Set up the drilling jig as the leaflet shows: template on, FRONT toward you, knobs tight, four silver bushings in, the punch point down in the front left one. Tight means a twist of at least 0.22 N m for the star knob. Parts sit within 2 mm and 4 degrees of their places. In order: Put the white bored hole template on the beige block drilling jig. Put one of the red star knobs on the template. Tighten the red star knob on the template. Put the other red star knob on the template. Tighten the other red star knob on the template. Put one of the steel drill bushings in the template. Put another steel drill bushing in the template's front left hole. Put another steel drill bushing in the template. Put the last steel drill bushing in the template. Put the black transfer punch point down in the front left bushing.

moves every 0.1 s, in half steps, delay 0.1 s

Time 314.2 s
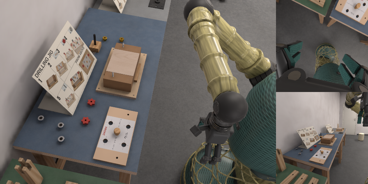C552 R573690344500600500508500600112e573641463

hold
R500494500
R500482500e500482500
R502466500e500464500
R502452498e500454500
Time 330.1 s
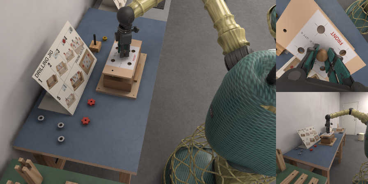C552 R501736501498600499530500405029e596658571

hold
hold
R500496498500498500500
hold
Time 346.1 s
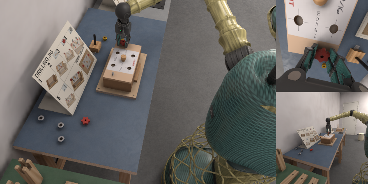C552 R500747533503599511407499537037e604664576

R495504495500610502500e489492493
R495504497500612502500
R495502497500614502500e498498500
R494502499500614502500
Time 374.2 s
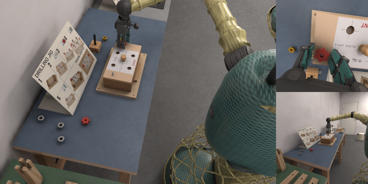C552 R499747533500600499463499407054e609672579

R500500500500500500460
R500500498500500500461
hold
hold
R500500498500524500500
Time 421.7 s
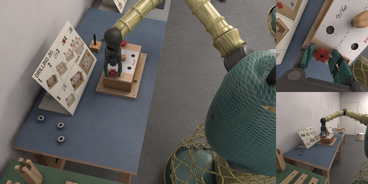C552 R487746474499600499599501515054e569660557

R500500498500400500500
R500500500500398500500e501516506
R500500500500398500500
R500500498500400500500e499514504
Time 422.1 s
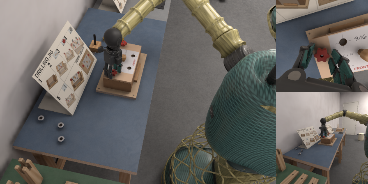C552 R487747474499600499561501579054e569663559

R500498498502400500500
R500500498502400500500e497516503
R498500498500400500500
R500500500500400500500e499516504
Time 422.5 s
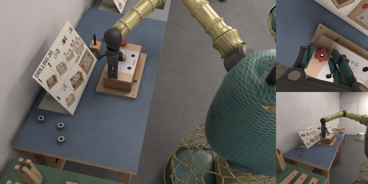C552 R487746473500600499490501600054e568666559

R500498500500398500500
R500500498500398500500e499512504
R500500498502400500500
R500500498502400500500e499512504
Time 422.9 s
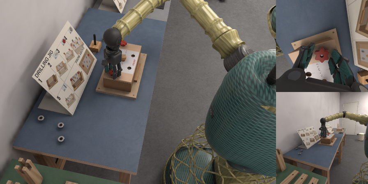C552 R487746473500600499424501565054e568669560

R500498498500400500500
R502500500500400500500e501514504
R502500500500400500500
R500500500500400500500e501512504
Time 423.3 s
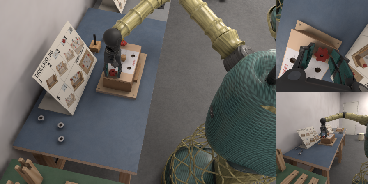C552 R488746474500600499400500495054e568671561

R498498498500400500500
R500500498500398500500e501512504
R500500498500400502500
R500500500500400502500e503510505
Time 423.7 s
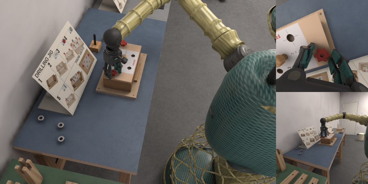C552 R488747473500600499431500428054e568673561

R500498500502400500500
R500500498502400500500e496510499
R500500498500426500500
R502500500500466500500
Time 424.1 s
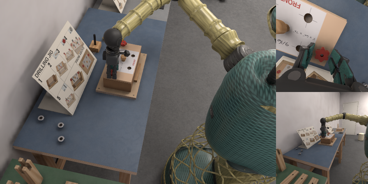C552 R487747473500600500497500400054e568675561

hold
hold
R498500498500500500460
R500500498500500500460
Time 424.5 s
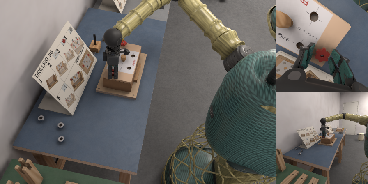C552 R488746474499600500505500400054e568675562

R500500498500502500460
R500498498500502500460
hold
R500498500500526500500
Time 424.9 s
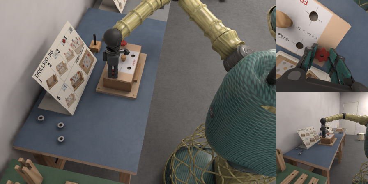C552 R488747474499600500505500400037e568675562

R500498500500566500500e500498500
R500498500500594500500
R500498498500602500500e500490498
R500498498500602500500
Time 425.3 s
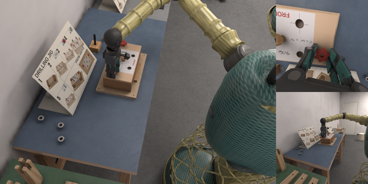C552 R488747474500600500455500411037e568674561

R500498498500600500500e502494500
R500498498500602500500
R500498498500602500500e500492498
R500498498500602500500
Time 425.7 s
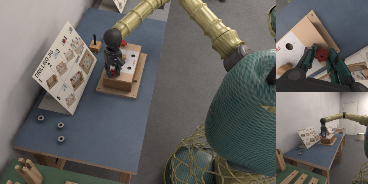C552 R488747474500600500406500466037e568672561

R500498498500600500500e500492498
R500498498500600500500
R500498498500602500500e500490498
R500498498500602500500
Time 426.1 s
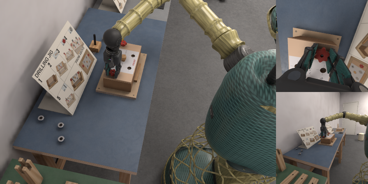C552 R488747474500600500408500540037e568670560

R500498498500602500500e500490498
R500498498500600500500
R500498498500600500500e501488496
R498498498500602500500e502490498
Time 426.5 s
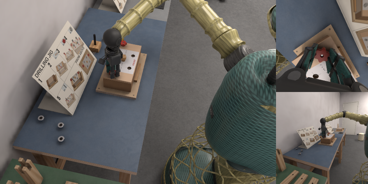C552 R488747473501600499461501592037e568668559

R498498498500602500500
R498498498500600500500e501488496
R498498498500602500500
R498498500500602500500e501488496
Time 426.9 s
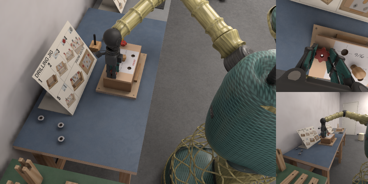C552 R488747473500600499535501594037e568665559

R498498500500602500500
R498498500500602500500e501488496
R498498500500602500500
R498498500500602500500e501486496
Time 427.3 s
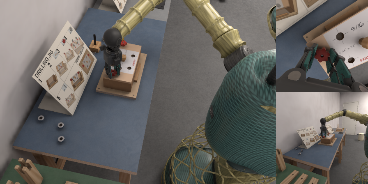C552 R488747473500600499590501544037e569662558

R500498500500602500500
R500498500500602500500e501484494
R500498500500594500500
R500498500500560500500
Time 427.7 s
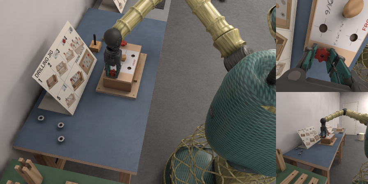C552 R488747473500600499596500470037e569659557

Re500500500
hold
R500498500500502500500
hold
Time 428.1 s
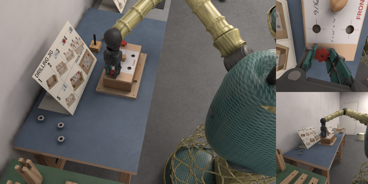C552 R488747473499600499589500454037e569658556

R500498500500502500516
hold
hold
hold
R500500498500492500500
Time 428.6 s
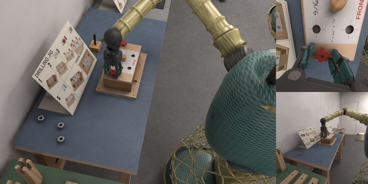C552 R488747474499600499589500454054e569657556

R500500498500456500500
R500500498500420500500e499516506
R498500500500404500500
R500500500500400500500e499520506
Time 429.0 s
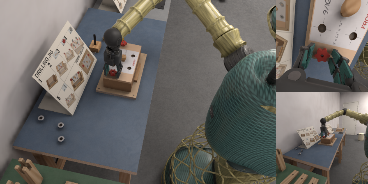C552 R488747473500600499599500483054e569659557

R500498498500398500500
R500500498500400500500e499518506
R500500498500400500500
R500500498500398500500e499516506
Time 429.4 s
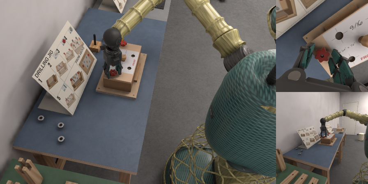C552 R487747473500600499583501556054e569662558

R500498500500398500500
R500500500500400500500e499516506
R500500498500400500500
R500500498500398500500e499514504
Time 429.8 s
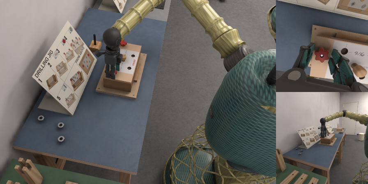C552 R487747474501600499522501598054e568666559

R500500498500398502500
R502500498500400500500e499516504
R500498498500400500500
R500500498500400500500e499512504
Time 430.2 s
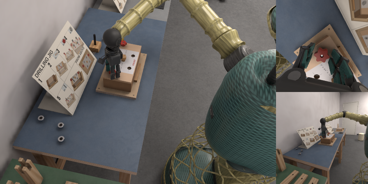C552 R488747473501600499448501586054e568668560

R500500500500400502500
R500500500498398502500e501512504
R500500500500398500500e499514504
R500500500500400500500
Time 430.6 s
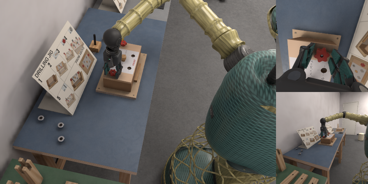C552 R487747473500600499403501526054e568671560

R500498498500400500500e500510502
R500498498500406502500
R500500500500442502500
R500500500500480500500
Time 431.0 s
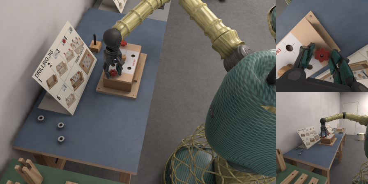C552 R487747473500600499411500454054e568673561

hold
hold
R500498498500500500460
R500498500500500500460
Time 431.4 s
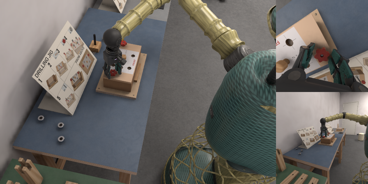C552 R487747474500600499416500446054e568673561

R500500500500500500460
R500500500500502500490
R500500500500508500490
R500500500500544500490e500502500
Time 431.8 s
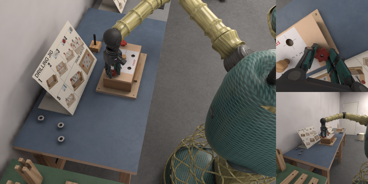C552 R487747474500600499416500446038e568673561

R500500500500582500500
R500500500500602500500e500494498
R500500500500606500500
R500500500500606500500e500492498
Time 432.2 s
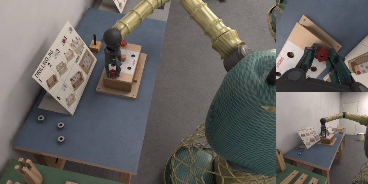C552 R488747474500600499400500494038e568672561

R500500500500606500500
R500500500500604500500e502488498
R500500500500604500500e502490498
R500500500500606500500e499490496
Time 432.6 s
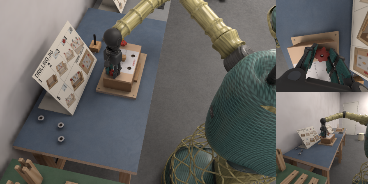C552 R488747474500600499425501566038e568670560

R500500500500606500500
R500500500500606500500e501486496
R500500500500606498500e499492496
R500500500500604498500
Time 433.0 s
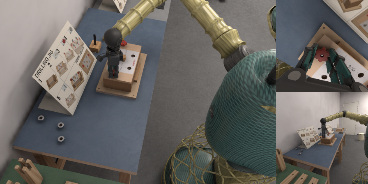C552 R488747473499600499493501600038e569667560

R500500500500606500500e501484496
R500500500500606500500e499490496
R500500500500604500500
R500500500500594500500e499490496
